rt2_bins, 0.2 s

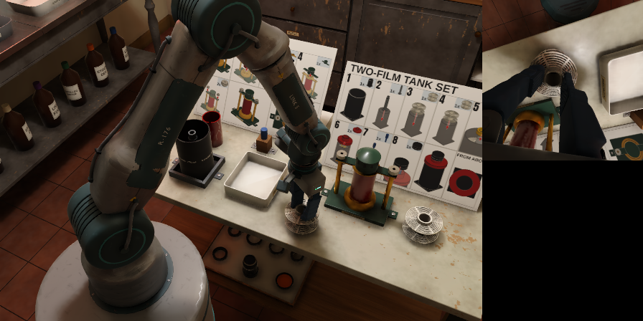R 417 -206 60, 2 4 -100, 51 86 5, 32. Base. Camera -276 -473 945, 61 37 -70, 49 -87 -5

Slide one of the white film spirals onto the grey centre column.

0 129 128 132 128 128 128 255 128 128 128
